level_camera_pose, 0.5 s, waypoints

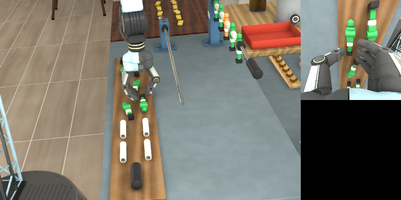R -103 823 1593, -1 100 0, -100 -1 -10, 32, tips 0 -29 175, 30 27 178, 0 27 178, -30 27 178. Camera 873, -4 48 88, 100 8 0
R474706648499600500400499490032t500500500i500500500m500500500r500500500

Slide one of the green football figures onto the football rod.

R475712648500600500400500490024t500502501i500498500m500497500r500498500
